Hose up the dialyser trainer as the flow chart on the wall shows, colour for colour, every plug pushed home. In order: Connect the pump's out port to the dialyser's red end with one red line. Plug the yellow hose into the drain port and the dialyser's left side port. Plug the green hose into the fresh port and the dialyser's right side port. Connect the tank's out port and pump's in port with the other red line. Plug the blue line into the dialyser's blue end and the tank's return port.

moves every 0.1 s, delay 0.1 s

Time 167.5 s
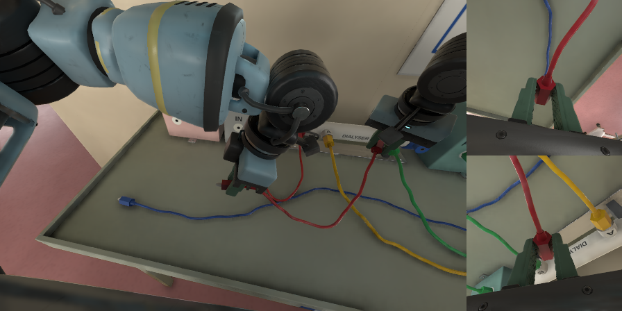C545 R586574333518594529422495563021e630540266 L499575307467594510485505401021e441513306 E506545

R464505511501494502500 L484505527502519499500e478502501
R464505510501494502500 L485505527502519499500
R463506510501494501500 L485506527502519499500
R463505511502494501500 L485505526502519499500
R463505510501494502500e481500518 L485505526501518499500
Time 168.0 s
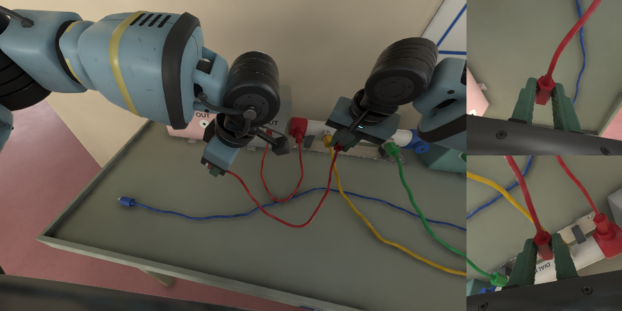C545 R566577339512594533416492553021e620541277 L491578322474594524451509413021e428516307 E506545

R464505510501495502500 L485506526501518499500
R464504510501495502500 L485506526501519499500
R464505510501494501500 L485505526502519499500
R463505510501494501500 L486505526502519499500
R464505510501494502500 L486505525501519499500
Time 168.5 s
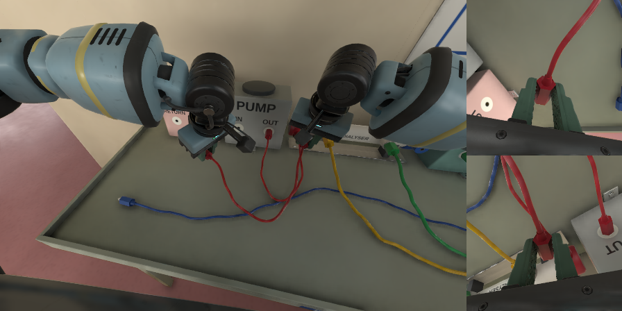C545 R546579344506594535411489544021e608542286 L483580336485593533425511435021e415521306 E506545

R464505510501494502500e474500515 L486505525501518498500
R464504510501494502500e474499514 L486505525501518498500
R463504510501494502500e473500513 L485505526501519498500e478508493
R463505510501494502500 L485506526501519498500e480508493
R463505510501494502500 L487505525501519498500
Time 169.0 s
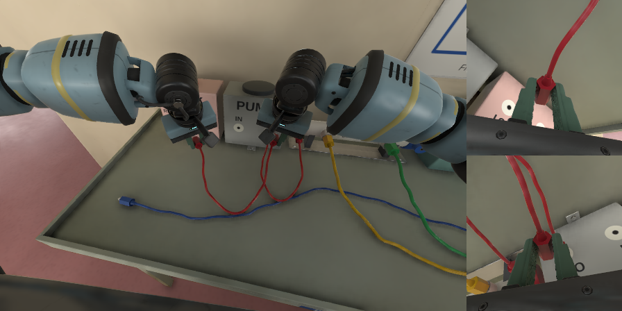C545 R526582350499593536407485534021e593543293 L475583350501593537408515465021e402526302 E506545

R465507511501495501500 L489508525500519499500
R465507513501495501500 L492508526501519498500
R467511515500494502500 L497512526501519498500
R471513516501494502500 L503514524500518498500
R478513516501495502500e478504504 L509514518500518499500
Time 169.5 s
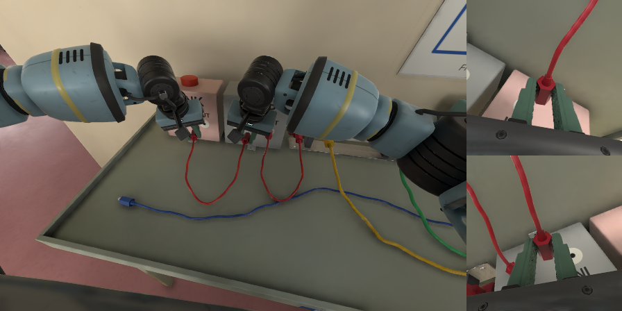C545 R508587357492593536404483524021e578546298 L473589363516593534402518499021e399533302 E506545

R484513515501495502500 L512512512501517499500
R489510512501496501500 L510509507501512499500
R493508508500498501500 L507507504500507499500
R497503504500499501500 L504503502
L502501500500501500500
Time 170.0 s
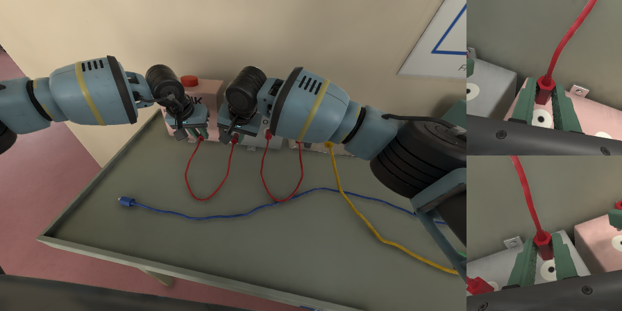C545 R503592363488592536404481518021e572548299 L477593367524592531403519518021e401537304 E506545

hold
R500500500
R500500501 L499499502
R502498508 L495495510
R505496514500500499500 L492492518500501500500
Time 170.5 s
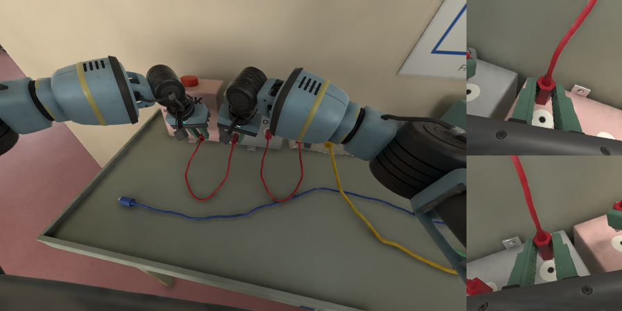C545 R503592364488592536404481518021e571548299 L476593369524592531403519518021e402537304 E506545

R505497514 L494494517
R503499510 L498499511
R502501507 L501501507
R502501507 L502501507
R502501510502500500500 L502501510502499500500
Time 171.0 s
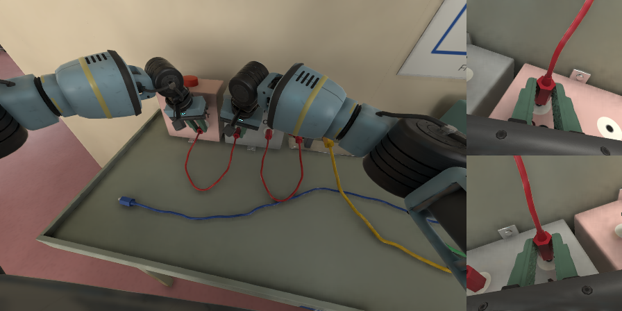C545 R505592370489593536403481518021e568548299 L475591375524592530404519519021e405537306 E506545

R502501513503500500500 L502501513503499499500
R503501516503500500500 L502501517503499499500
R503501518503501500500 L502501519503499499500
R503501519 L502501519
L502501517
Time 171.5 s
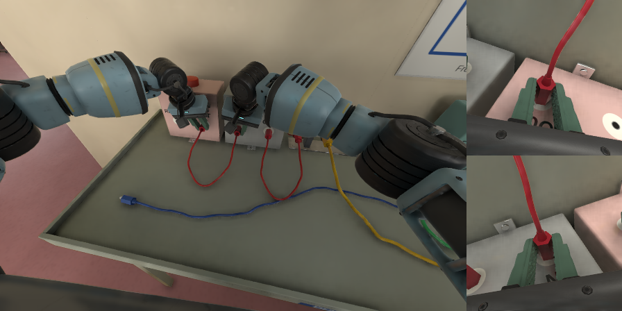C545 R505592374490592537403482518021e565549301 L476592380524592531404519519021e408539309 E506545

R503501516504500500500 L502501516504499499500
R502501515504500500500 L502501515504499499500
R501501508502500500500 L500501509502499499500
R500500502500499501500 L499500503500500500500
R500500501 L499500501
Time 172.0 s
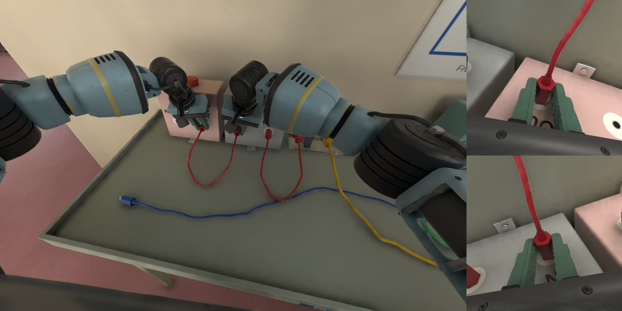C545 R505592373489592536403482518021e566548300 L476592378524592531404519519021e407538307 E506545

R500500501 L499500502500500500500
R500500502500500500500
hold
hold
R500500501500500500518 L499500502500500500518
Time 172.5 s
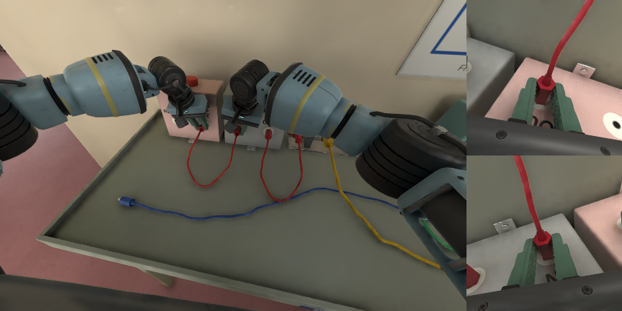C545 R505592373489593536403481518021e566548299 L476592378524592531404519519021e407538307 E506545

hold
hold
hold
R500499500
R501492499500501500500 L500497499500499500500
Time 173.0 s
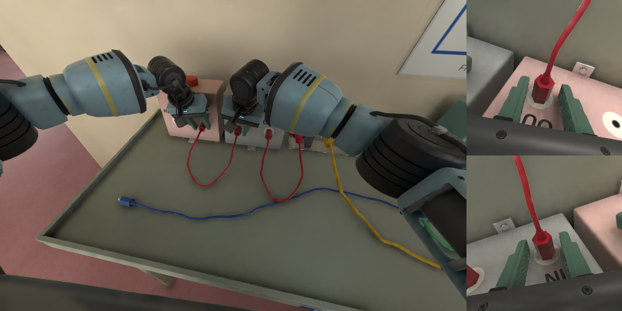C545 R505591373489593536403481518039e566548299 L475592378524592531404519519039e407538307 E506545

R502484497500503500500e503488500 L500493499500497500500
R511476493500505500500 L499487498500494501500
R522474489499508499500 L498484496500491501500e500484498
R536481486498509500500 L496483493500490501500e497485497
R547491483498509500500 L492483490500490502500e493488495
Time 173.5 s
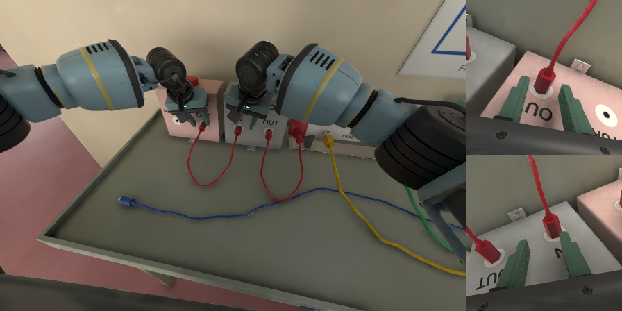C545 R514581368493593536406482528039e575542298 L474585376519592534402518507039e406533306 E506545

R553498482499509500500 L489486487500490502500e490490494
R553499482499509500500 L489489484500490501500e487490492
R553501482498509499500 L487495481499490501500e487491492
R552499483498509499500 L486496481499490501500
R552500482498509500500 L486499482499490502500
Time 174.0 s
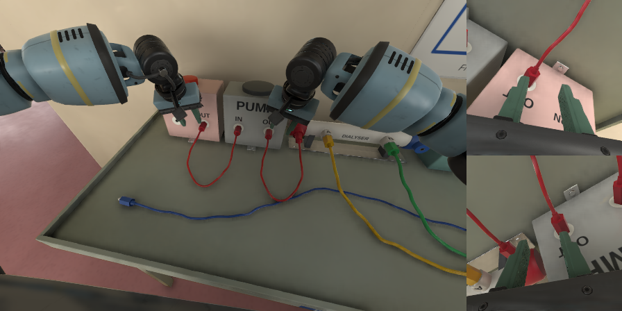C545 R543580359500594535412483544039e600543291 L468580368510593536402516488039e400528302 E506545

R553500482498509500500e539500477 L486500482499490502500
R553500482498509500500e537499475 L486500481499490501500
R552500482499510500500e534500474 L486500481500490501500
R552501482499510500500e532501473 L486500481500490501500
R552500483498509500500 L486500481499490502500
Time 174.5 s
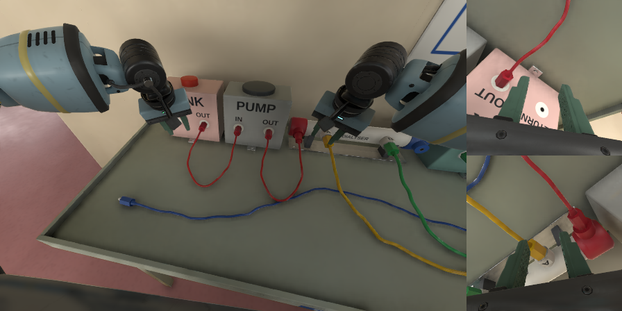C545 R571580349505594533421484559039e620544277 L460580358501593537406513470039e393526297 E506545

R553500482498509500500 L486501481499490502500
R552499482499509500500 L486499481499490501500
R551500482499509500500 L486500480499490501500
R552500483498509500500e521498469 L486500480499490501500
R552500483498509500500 L486500481499491501500
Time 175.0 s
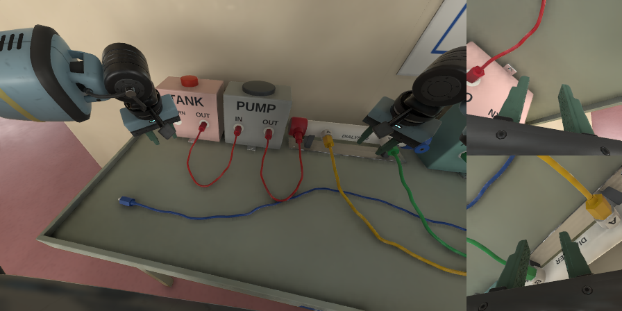C545 R599580339510595529432485572039e634544260 L453580347493593535413511453039e387525293 E506545

R553499482499509500500 L486500481499490502500
R552500482499509500500 L486500481499490502500
R552500482499509500500 L486499481499490501500
R552500482498509500500 L486500480498490501500
R552500482498509500500 L486500480498490501500
